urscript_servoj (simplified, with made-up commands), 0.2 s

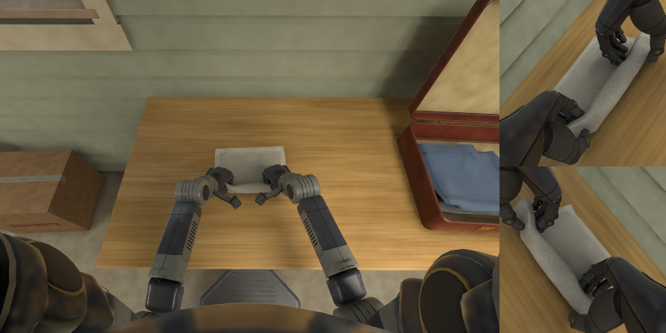R joints 15 -2 -32 86 5 -48 -8, 441 -67 821, 0 1 -100, 92 39 0, 37, tips 15 22 124, 21 73 125, 4 75 125, -12 73 121, -28 74 109. L joints 48 -10 -54 89 4 -48 -20, 429 92 820, 0 0 -100, -94 35 0, 6, tips 17 -45 117, 21 -63 123, 4 -70 123, -12 -72 122, -28 -74 109. Torso joints 716. Base. Head 1 60. Camera 99 1 1560, 50 1 -87, 2 -100 0
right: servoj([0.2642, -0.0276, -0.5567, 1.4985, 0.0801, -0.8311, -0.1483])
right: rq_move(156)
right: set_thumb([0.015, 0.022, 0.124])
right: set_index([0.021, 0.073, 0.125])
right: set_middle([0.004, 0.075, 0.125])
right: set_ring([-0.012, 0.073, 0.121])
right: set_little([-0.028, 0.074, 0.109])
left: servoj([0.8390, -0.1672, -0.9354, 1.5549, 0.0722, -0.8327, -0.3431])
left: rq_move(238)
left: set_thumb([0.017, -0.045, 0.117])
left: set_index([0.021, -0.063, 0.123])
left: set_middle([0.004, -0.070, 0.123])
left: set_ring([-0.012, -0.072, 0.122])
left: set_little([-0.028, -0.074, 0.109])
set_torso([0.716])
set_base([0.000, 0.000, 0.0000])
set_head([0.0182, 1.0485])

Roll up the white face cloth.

right: servoj([0.2626, -0.0306, -0.5581, 1.5023, 0.0756, -0.8326, -0.1438])
right: rq_move(176)
right: set_thumb([0.015, 0.024, 0.124])
right: set_index([0.021, 0.070, 0.125])
right: set_middle([0.004, 0.072, 0.125])
right: set_ring([-0.012, 0.070, 0.122])
right: set_little([-0.028, 0.072, 0.109])
left: servoj([0.8381, -0.1728, -0.9314, 1.5592, 0.0697, -0.8337, -0.3469])
left: rq_move(249)
left: set_thumb([0.017, -0.044, 0.119])
left: set_index([0.021, -0.060, 0.123])
left: set_middle([0.004, -0.066, 0.123])
left: set_ring([-0.012, -0.066, 0.122])
left: set_little([-0.028, -0.068, 0.109])
set_head([0.0198, 1.0463])
